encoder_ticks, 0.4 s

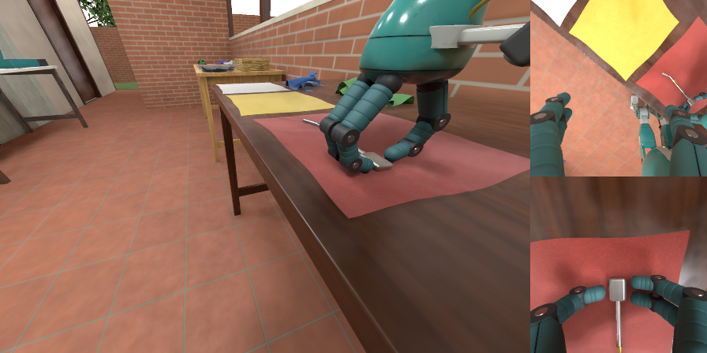R joints 107 30 -71 109 82 -94 -39, 387 48 2, 1 0 -100, -76 65 -1, 30, tips 0 -25 129, 12 23 131, -12 22 131. L joints 101 89 -40 103 -74 115 -45, 462 340 226, 0 0 -100, 0 -100 0, 126, tips 0 75 145, 12 -74 147, -12 -74 147. Torso joints 368. Base. Head 34 34. Camera 166 50 108, 68 47 -56, 57 -82 0
3262,2395,1238,3287,2984,982,1610,30,0,-25,129,12,23,131,-12,22,131,3199,3055,1592,3218,1209,3356,1536,126,0,75,145,12,-74,147,-12,-74,147,368,0,0,2048,2440,2439

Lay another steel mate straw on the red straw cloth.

3272,2396,1248,3289,2996,973,1618,32,0,-26,130,12,24,131,-12,23,131,3199,3056,1592,3219,1209,3356,1536,126,0,75,145,12,-74,147,-12,-74,147,368,0,0,2048,2440,2438
